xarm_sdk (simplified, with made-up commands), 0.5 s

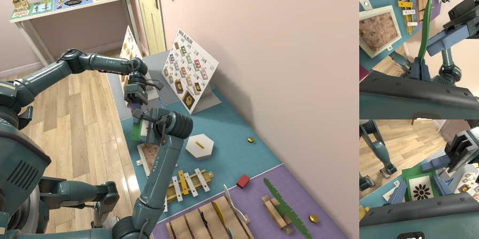R 459 14 197, -35 70 -62, 49 71 52, 68. L 442 62 193, -36 -79 -50, -29 -41 86, 2. Base. Camera 434 -433 711, 22 62 -75, 91 -40 -7
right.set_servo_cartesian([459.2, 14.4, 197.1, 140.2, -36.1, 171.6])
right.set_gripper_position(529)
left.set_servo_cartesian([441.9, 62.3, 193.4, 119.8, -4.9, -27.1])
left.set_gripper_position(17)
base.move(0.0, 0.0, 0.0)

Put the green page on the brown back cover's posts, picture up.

right.set_servo_cartesian([458.4, 14.2, 197.5, 140.5, -36.6, 171.3])
right.set_gripper_position(548)
left.set_servo_cartesian([441.7, 61.7, 194.7, 119.4, -5.2, -27.1])
left.set_gripper_position(1)
base.move(-0.1, 0.0, 0.0)
